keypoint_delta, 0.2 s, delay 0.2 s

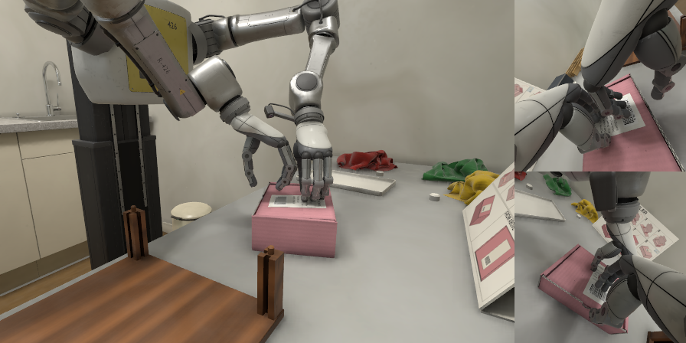R 22 170 605, -1 100 -1, 99 1 -16, 40, tips 14 22 134, 25 78 135, 7 79 135, -11 79 131. L 105 191 599, 0 100 2, -9 -2 100, 30, tips 15 -27 134, 25 -74 136, 6 -73 135, -11 -75 132. Base. Camera 1037, 0 24 97, 100 -1 0

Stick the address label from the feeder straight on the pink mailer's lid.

R502526498489496504489502502t500500500m500500500r500500500 L495507502498499508499500499t500500500i500498501m500496502r500500500 B500500500
